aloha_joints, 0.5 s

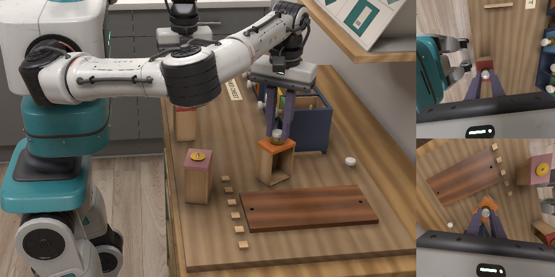R joints 105 37 -97 86 102 -93 -10, 513 -200 145, 0 0 -100, -85 53 0, 24. L joints 107 18 -89 114 -73 89 10, 324 17 144, 0 0 -100, 100 8 0, 24. Torso joints 389. Base. Camera 225 -1178 724, 11 85 -51, 99 -12 2
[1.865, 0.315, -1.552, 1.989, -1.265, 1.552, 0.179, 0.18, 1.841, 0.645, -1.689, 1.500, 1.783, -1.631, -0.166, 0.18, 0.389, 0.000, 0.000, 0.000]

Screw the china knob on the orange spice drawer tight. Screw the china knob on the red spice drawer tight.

[1.806, 0.312, -1.505, 1.995, -1.312, 1.602, -0.396, 0.00, 1.851, 0.647, -1.716, 1.504, 1.796, -1.612, 0.430, 0.00, 0.388, 0.000, 0.000, 0.000]
